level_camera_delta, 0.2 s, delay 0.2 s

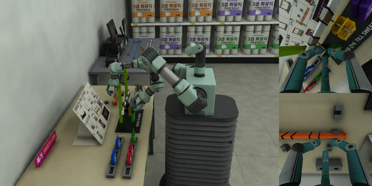R -246 978 1996, -10 99 2, -58 -5 -81, 32, tips 0 -24 147, 20 12 147, -21 12 146. L -69 896 1623, -68 73 5, 42 34 84, 16, tips 0 16 147, 14 -8 147, -14 -8 146. Base. Camera 1052, -1 44 90, 100 3 0

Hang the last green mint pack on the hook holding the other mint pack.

R499500500500500500501t500500500i500500500m500500500 L477502501500500500499t500500500i500500500m500500500 B500500500
